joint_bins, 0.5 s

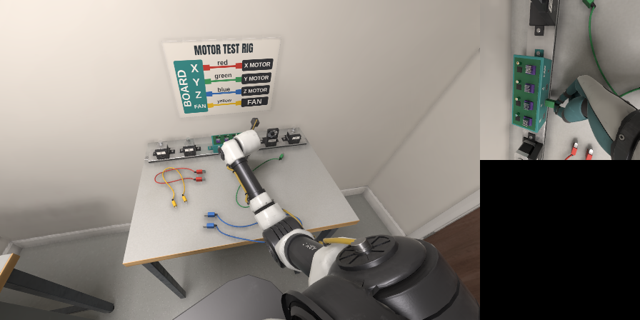R joints 25 12 86 8 -79 139, 606 -333 40, 81 33 -48, -24 -57 -79, 0, tips 14 39 124, 16 55 127, 6 45 63, -10 43 56, -22 42 51. Torso joints 349. Base. Head -32 45. Camera 74 -46 631, 58 -37 -72, -53 -85 2

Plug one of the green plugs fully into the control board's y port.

126 128 130 128 128 128 0 128 128 128 128 128 128 128 128 128 128 128 128 128 128 128 128 128 128 128 128 128
